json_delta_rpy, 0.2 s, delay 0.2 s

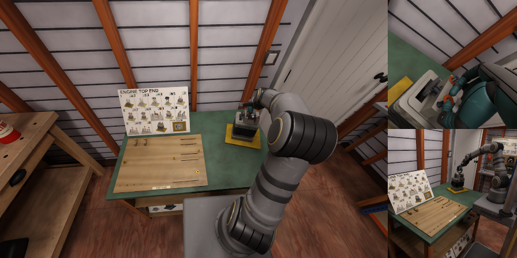R 548 -170 232, 0 0 -100, 96 -30 0, 6, tips 15 25 91, 16 50 92, 5 38 54. Base. Camera 17 153 746, 65 -4 -76, -6 -100 0

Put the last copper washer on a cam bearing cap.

{"arm": {"position": {"x": 0.0, "y": -0.9, "z": -3.5}, "rotation": {"roll": 6.8, "pitch": -2.0, "yaw": -0.2}, "grip": 0.00}}
